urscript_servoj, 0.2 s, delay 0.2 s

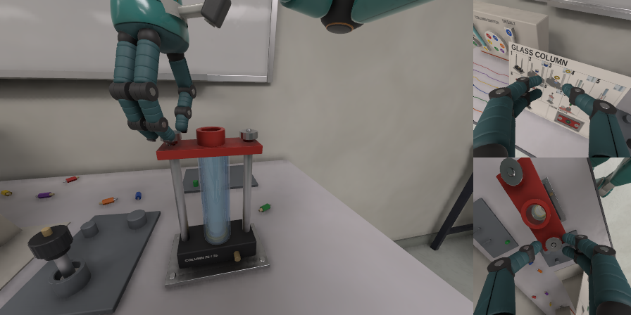R joints 91 60 -59 117 98 -99 -46, 398 -142 1019, 1 0 -100, -56 83 -1, 32, tips 0 -25 145, 12 24 147, -12 24 147. L joints 91 92 -73 120 53 -44 152, 588 285 1103, 83 -15 -53, -18 -98 0, 31, tips 0 25 145, 12 -24 147, -12 -23 146. Torso joints 468. Base. Head -42 21. Camera 177 -62 1056, 70 -62 -36, -67 -75 0
servoj([1.5957, 1.0513, -1.0228, 2.0498, 1.7086, -1.7210, -0.8083]) # right
rq_move(191) # right
set_thumb([0.000, -0.025, 0.145]) # right
set_index([0.012, 0.024, 0.147]) # right
set_middle([-0.012, 0.024, 0.147]) # right
servoj([1.5875, 1.5982, -1.2824, 2.0876, 0.9294, -0.7766, 2.6466]) # left
rq_move(192) # left
set_thumb([0.000, 0.025, 0.145]) # left
set_index([0.012, -0.024, 0.147]) # left
set_middle([-0.012, -0.023, 0.146]) # left
set_torso([0.468])
set_base([0.000, 0.000, 0.0000])
set_head([-0.7281, 0.3656])

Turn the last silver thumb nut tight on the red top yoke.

servoj([1.5528, 1.0315, -0.9981, 2.0464, 1.6797, -1.7337, -1.7515]) # right
set_thumb([0.000, -0.025, 0.146]) # right
set_index([0.012, 0.024, 0.146]) # right
servoj([1.5822, 1.5941, -1.2857, 2.0843, 0.9256, -0.7733, 2.6481]) # left
set_middle([-0.012, -0.024, 0.146]) # left
set_torso([0.469])
set_base([0.000, 0.000, 0.0003])
set_head([-0.7262, 0.3656])
